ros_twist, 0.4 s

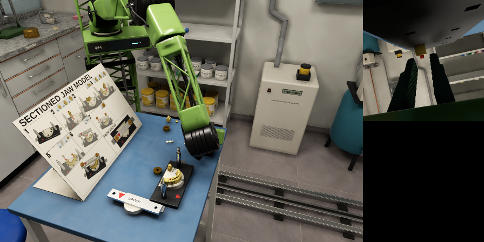R 879 278 899, -70 50 -50, -58 -81 0, 22. Base. Camera 1601 -105 1513, -77 28 -57, 34 94 -1

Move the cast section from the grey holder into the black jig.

twist: {linear: {x: -0.001, y: 0.000, z: 0.126}, angular: {x: 0.00, y: 0.00, z: 0.00}}
gripper: {position: 0.022}
cmd_vel: {linear: {x: 0.000, y: 0.000}, angular: {z: 0.000}}
